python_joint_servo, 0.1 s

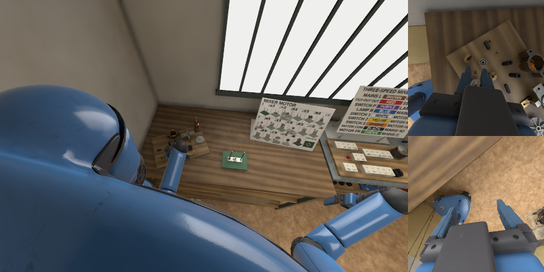R joints 31 15 99 0 -113 -31, 452 -441 202, 0 0 -100, 0 -100 0, 94. L joints 21 -14 100 -32 -80 79, 317 429 71, -6 54 -84, 99 11 0, 25. Torso joints 830. Base. Head 30 58. Camera 90 34 922, 46 27 -85, 50 -87 0
right.servo_j([0.545, 0.258, 1.721, 0.000, -1.980, -0.545])
right.gripper.move(0.094)
left.servo_j([0.360, -0.236, 1.754, -0.561, -1.390, 1.387])
left.gripper.move(0.025)
torso.move(0.830)
base.move(0.000, 0.000, 0.000)
head.move(0.523, 1.012)

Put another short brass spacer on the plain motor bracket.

left.servo_j([0.354, -0.228, 1.724, -0.572, -1.377, 1.404])
